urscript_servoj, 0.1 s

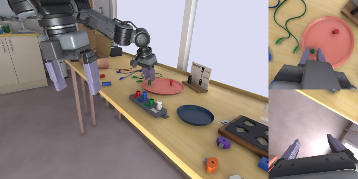R joints 4 -7 -38 95 15 -97 78, 386 39 164, 2 12 -99, 82 56 8, 94. L joints -29 -9 21 106 39 -65 37, 174 447 44, -4 32 -95, 99 10 0, 28. Torso joints 621. Base. Camera 752 -43 312, -75 52 -41, 56 83 1
servoj([0.0633, -0.1156, -0.6556, 1.6495, 0.2601, -1.6844, 1.3678]) # right
rq_move(0) # right
servoj([-0.5088, -0.1520, 0.3616, 1.8442, 0.6868, -1.1347, 0.6374]) # left
rq_move(180) # left
set_torso([0.621])
set_base([0.000, 0.000, 0.0000])

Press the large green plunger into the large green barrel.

servoj([-0.4971, -0.1621, 0.3834, 1.8212, 0.6555, -1.1169, 0.6465]) # left
rq_move(255) # left
set_base([0.000, 0.000, 0.0001])
